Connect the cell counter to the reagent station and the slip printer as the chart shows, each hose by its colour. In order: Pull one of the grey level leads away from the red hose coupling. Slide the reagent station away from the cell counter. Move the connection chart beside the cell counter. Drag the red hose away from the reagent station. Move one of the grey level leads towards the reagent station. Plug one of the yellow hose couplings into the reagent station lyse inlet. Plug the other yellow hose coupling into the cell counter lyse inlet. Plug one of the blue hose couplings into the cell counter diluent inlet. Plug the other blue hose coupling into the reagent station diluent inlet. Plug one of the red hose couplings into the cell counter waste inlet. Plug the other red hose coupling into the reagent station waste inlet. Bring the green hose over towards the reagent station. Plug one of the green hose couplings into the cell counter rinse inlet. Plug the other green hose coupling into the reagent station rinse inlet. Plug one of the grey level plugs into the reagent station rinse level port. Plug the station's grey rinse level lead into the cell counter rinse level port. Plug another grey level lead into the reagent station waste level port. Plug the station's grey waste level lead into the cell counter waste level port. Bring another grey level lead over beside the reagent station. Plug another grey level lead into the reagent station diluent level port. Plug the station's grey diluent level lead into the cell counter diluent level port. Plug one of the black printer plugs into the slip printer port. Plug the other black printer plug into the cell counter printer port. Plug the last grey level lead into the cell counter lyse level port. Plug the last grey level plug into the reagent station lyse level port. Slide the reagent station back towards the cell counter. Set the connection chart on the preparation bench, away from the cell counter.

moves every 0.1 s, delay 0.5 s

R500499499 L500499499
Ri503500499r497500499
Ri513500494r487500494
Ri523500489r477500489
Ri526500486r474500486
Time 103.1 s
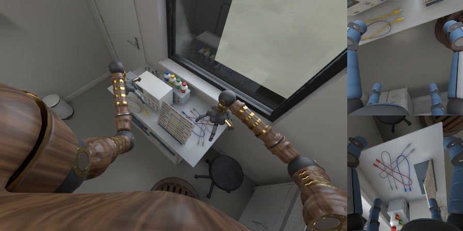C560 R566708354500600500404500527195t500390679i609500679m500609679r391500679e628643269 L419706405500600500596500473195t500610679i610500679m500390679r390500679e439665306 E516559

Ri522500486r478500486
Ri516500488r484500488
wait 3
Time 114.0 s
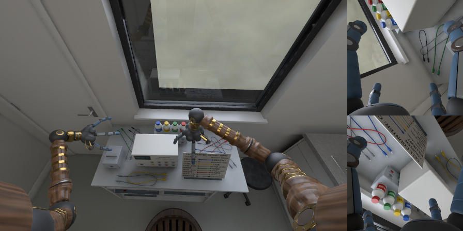C551 R530711365500600500400500499195t500390679i646500658m500609679r354500658e613646301 L386711380565560546507556418195t500610679i610500679m500390679r390500679e392666256 E500550

L509494508504511508500e483488511
L510494509506513510500e483487513
L511494510506515511500e482485515
L513494510506516511500e481484517
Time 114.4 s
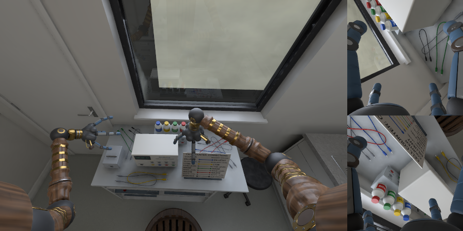C551 R530711365500600500400500499195t500390679i646500658m500609679r354500658e613646301 L388710383564563544496560420195t500610679i610500679m500390679r390500679e389664258 E500550

L514494510506517512500e481482518
L514494509507519513500e481480519
L514495509507520513500e481478521
L513496508507521513500e481477523
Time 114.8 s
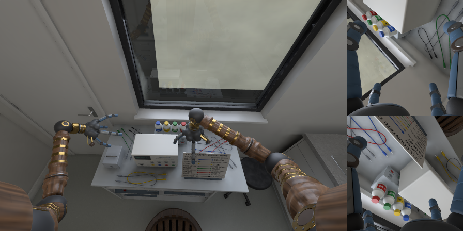C551 R530711365500600500400500499195t500390679i646500658m500609679r354500658e613646301 L392708387562569536472563427195t500610679i610500679m500390679r390500679e382659262 E500550

L512496507507522513500e482475524
L512496507507523513500e483473525
L511497506506523514500e485472526
L509498505506523514500e486472526
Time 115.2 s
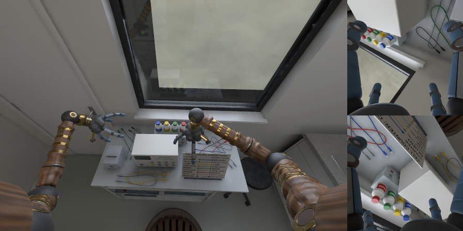C551 R530711364500600500400500499195t500390679i646500658m500609679r354500658e613646301 L397707391557578526442561446195t500610679i610500679m500390679r390500679e374651269 E500550

L507498504505523513500e488471526
L505498503505523512500e490470527
L502498502504523512500e492469526
L500498502503522512500e494470526
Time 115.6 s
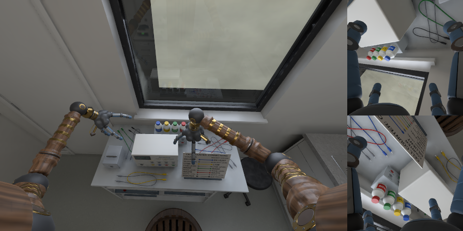C551 R530711364500600500400500499195t500390679i646500658m500609679r354500658e613646300 L402706394547587516416550477195t500610679i610500679m500390679r390500679e366640278 E500550

L499498502503521511500e496471525
L497497502503521511500e497472524
L495496502502519510500e499472523
L494496501501518510500e500473522
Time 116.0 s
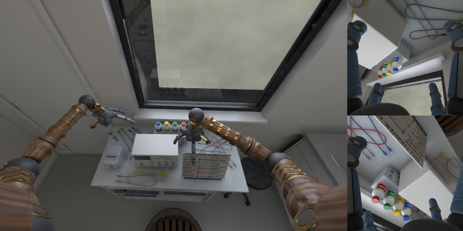C551 R530711364500600500400500499195t500390679i646500658m500609679r354500658e613646300 L403707396534594508406533512195t500610679i610500679m500390679r390500679e361627288 E500550

L494496501501516509500e501476519
L494496501501515508500e503480518
L494495501500513507500e504481517
L494495501500511506500e504483515
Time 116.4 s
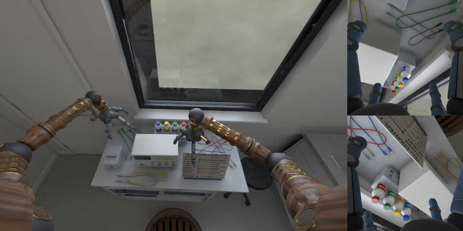C551 R530711364500600500400500499195t500390679i646500658m500609679r354500658e613646300 L401706397519598503411516543195t500610679i610500679m500390679r390500679e358615297 E500550

L495496501500509505500e504487512
L495496501500507504500e504490510
L497496500500505503500e504492509
L499497499500504502500
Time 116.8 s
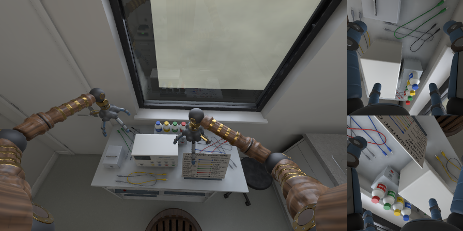C551 R530711364500600500400500499195t500390679i646500658m500609679r354500658e613646300 L397705398507600500422505563195t500610679i610500679m500390679r390500679e357605303 E500550

L500498499
hold
hold
hold
